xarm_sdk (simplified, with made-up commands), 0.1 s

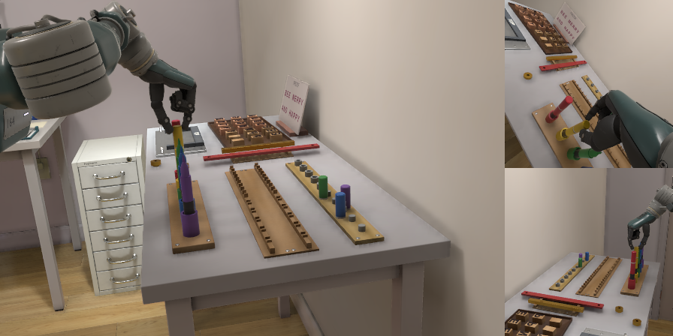R 412 16 965, 2 2 -100, 84 54 3, 9, tips 15 30 124, 15 64 125, 7 44 65, -10 41 57, -22 41 51. Base. Camera 526 -985 1177, 3 95 -30, 100 -5 -7
arm.set_servo_cartesian([411.7, 15.6, 965.2, 178.5, -0.2, 123.0])
arm.set_gripper_position(78)
arm.move_thumb(14.9, 30.1, 124.1)
arm.move_index(15.4, 64.0, 125.2)
arm.move_middle(6.8, 43.7, 64.8)
arm.move_ring(-9.9, 41.3, 57.3)
arm.move_little(-22.0, 41.0, 51.5)
base.move(0.0, 0.0, 0.0)

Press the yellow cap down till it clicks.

arm.set_servo_cartesian([411.7, 15.6, 979.0, 179.9, 0.1, 123.0])
arm.set_gripper_position(26)
arm.move_thumb(14.9, 34.2, 124.1)
arm.move_index(15.4, 60.0, 125.2)
arm.move_middle(5.8, 43.5, 74.1)
arm.move_ring(-10.0, 40.6, 66.1)
arm.move_little(-21.0, 38.8, 59.7)
base.move(0.0, 0.2, 0.0)
